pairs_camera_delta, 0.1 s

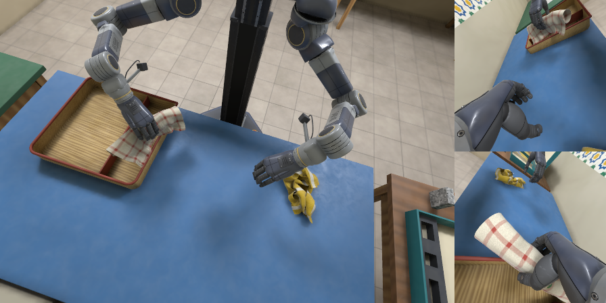R -278 -81 779, -9 44 89, 71 66 -25, 43, tips 18 14 125, 20 73 125, 3 71 126, -12 70 122, -28 67 110. L 137 68 725, -9 44 90, 98 -14 16, 60, tips 14 -9 125, 21 -84 125, 4 -84 126, -13 -85 122, -27 -87 109. Base. Camera 817, 9 -44 -89

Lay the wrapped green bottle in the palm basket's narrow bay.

R: position x=-24 y=-14 z=+4 rotation rx=+0.9 ry=-4.0 rz=-8.0 grip=-15 thumb thumb_x=+0 thumb_y=+41 thumb_z=-12 index index_x=+0 index_y=-22 index_z=-6 middle middle_x=+1 middle_y=-12 middle_z=-4 ring ring_x=+0 ring_y=-6 ring_z=-2 little little_x=+0 little_y=+0 little_z=+0 | L: position x=+0 y=+0 z=+0 grip=-1 thumb thumb_x=+0 thumb_y=+0 thumb_z=+0 index index_x=+0 index_y=+0 index_z=+0 middle middle_x=+0 middle_y=+0 middle_z=+0 ring ring_x=+0 ring_y=+0 ring_z=+0 little little_x=-1 little_y=+0 little_z=+0 | base forward=+0 left=+0 turn_left=+0.0
